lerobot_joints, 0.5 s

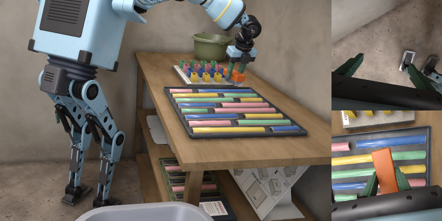R joints 84 130 -99 85 129 -66 -107, 62 -721 936, 18 19 -97, 74 -67 0, 39. L joints 40 28 -115 48 -161 17 -86, 143 322 378, 1 0 -100, 1 -100 0, 110. Torso joints 448. Base. Camera -1175 -1042 1287, 82 41 -39, 47 -88 7
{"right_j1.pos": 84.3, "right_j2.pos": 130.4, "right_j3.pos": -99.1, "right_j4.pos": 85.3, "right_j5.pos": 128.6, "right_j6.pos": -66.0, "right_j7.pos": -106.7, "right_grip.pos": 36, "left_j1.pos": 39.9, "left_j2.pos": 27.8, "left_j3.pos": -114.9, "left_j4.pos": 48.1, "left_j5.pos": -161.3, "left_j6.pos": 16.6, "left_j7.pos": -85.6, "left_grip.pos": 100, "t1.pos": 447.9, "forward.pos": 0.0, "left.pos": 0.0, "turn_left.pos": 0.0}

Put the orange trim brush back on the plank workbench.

{"right_j1.pos": 77.9, "right_j2.pos": 119.3, "right_j3.pos": -84.0, "right_j4.pos": 91.4, "right_j5.pos": 123.3, "right_j6.pos": -65.8, "right_j7.pos": -91.9, "right_grip.pos": 27, "left_j1.pos": 39.9, "left_j2.pos": 27.8, "left_j3.pos": -114.9, "left_j4.pos": 48.1, "left_j5.pos": -161.3, "left_j6.pos": 16.6, "left_j7.pos": -85.6, "left_grip.pos": 100, "t1.pos": 447.9, "forward.pos": -0.2, "left.pos": 0.2, "turn_left.pos": 0.0}
